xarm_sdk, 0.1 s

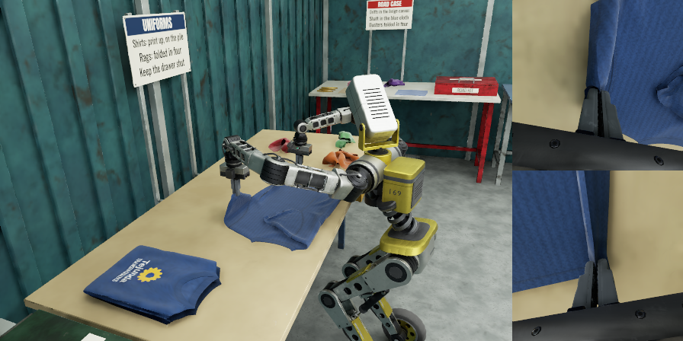R 502 -169 859, 6 1 -100, 99 16 6, 4. L 490 339 922, -1 1 -100, -99 -16 0, 3. Base. Camera -505 1481 1620, 57 -73 -37, -80 -60 -5
right.set_servo_cartesian([502.1, -168.9, 859.1, 176.6, -0.2, 99.2])
right.set_gripper_position(28)
left.set_servo_cartesian([490.0, 338.5, 922.2, 179.7, 0.3, -81.0])
left.set_gripper_position(22)
base.move(0.0, 0.0, 0.0)

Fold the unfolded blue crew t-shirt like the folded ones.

right.set_servo_cartesian([496.5, -169.8, 863.1, 175.0, -0.3, 98.7])
right.set_gripper_position(0)
left.set_servo_cartesian([468.5, 333.6, 935.2, 179.6, 0.3, -81.0])
left.set_gripper_position(0)
